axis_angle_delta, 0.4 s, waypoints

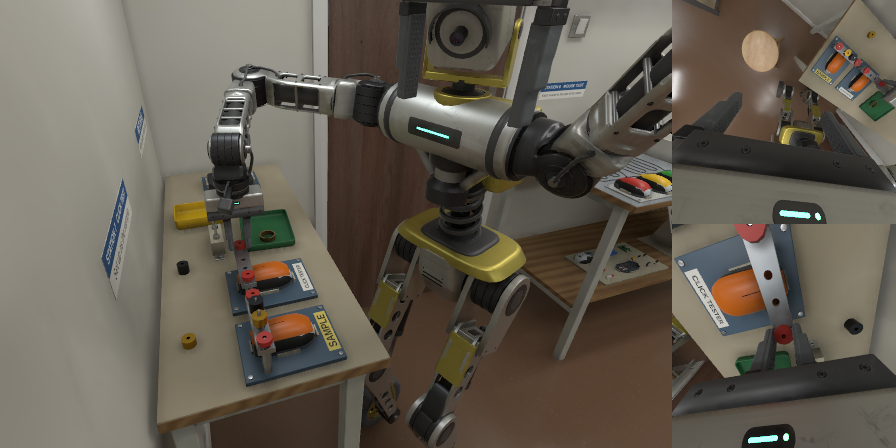R 405 -241 88, 0 0 -100, 93 -36 0, 23. L 382 223 475, 0 0 -100, 0 -100 0, 110. Base. Camera 698 435 555, -55 -66 -51, -78 63 1

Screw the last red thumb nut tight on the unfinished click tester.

right position: 0.0 0.0 0.1; rotation: 0.00 0.00 1.00 7.3; gripper: 3.8
left position: 0.0 0.0 0.0
base: 0.0 0.0 0.0
